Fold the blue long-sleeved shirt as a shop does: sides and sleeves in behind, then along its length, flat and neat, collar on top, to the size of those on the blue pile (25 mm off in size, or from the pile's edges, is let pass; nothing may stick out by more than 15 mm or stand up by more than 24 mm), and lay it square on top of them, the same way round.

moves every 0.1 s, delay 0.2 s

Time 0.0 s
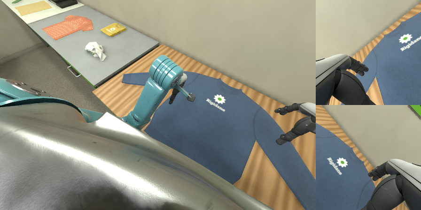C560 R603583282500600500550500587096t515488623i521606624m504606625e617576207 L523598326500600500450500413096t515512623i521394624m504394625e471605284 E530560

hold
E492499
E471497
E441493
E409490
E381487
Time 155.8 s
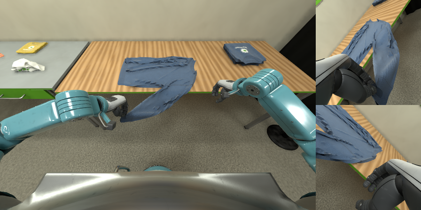C555 R577605339500600500499500600030t515524625i521569626m504569626e619579259 L463603314500600499466499406000t516456622i519443625m504449623e385572271 E500555

L495480512500498500500
L493476515500497500500
L493474518500496500500
L493475519500496500500
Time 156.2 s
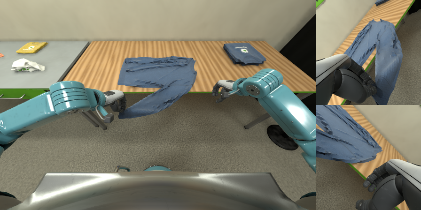C555 R577605339500600500499500600030t515524625i521569626m504569626e619579259 L461597317500600499468499405000t516456623i519443625m504449623e385570273 E500555

L492477520501496500500
L492478521501496500500
L492479522500496500500
L492479523500496500500
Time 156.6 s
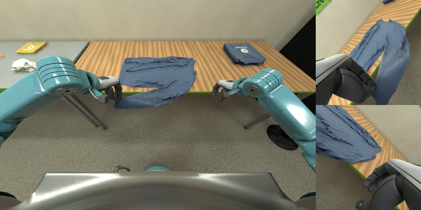C555 R577605339500600500499500600030t515524625i521569626m504569626e619579259 L458587325500600500474500403000t516456623i519443625m504449623e386566278 E500555

L492481524500496501500
L492482524501496500500
L493486521501497500500
L495490515500498500500
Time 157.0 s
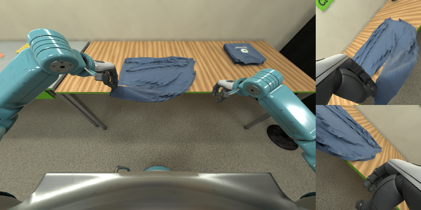C555 R577605339500600500499500600030t515524625i521569626m504569626e619579259 L455579335500600499480499402000t516456623i519443625m504449623e389562283 E500555

L497495508500499500500
hold
hold
L500500500
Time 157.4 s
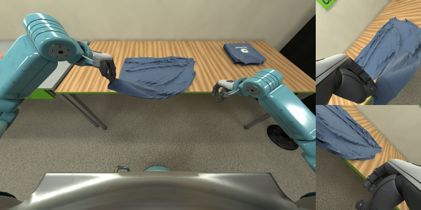C555 R577605339500600500499500600030t515524625i521569626m504569626e619579259 L453575341500600500482500402000t516456623i519443625m504449623e390559286 E500555

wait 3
B504500500
B513501500
B524501500
B536502500
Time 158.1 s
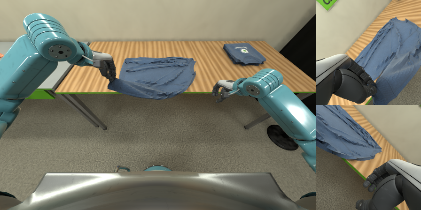C555 R577605339500600500499500600030t515524625i521569626m504569626e619579259 L453575341500600500482500402000t516456623i519443625m504449623e390560286 E500555

B546502501
B554503501
B560503501
B563503500
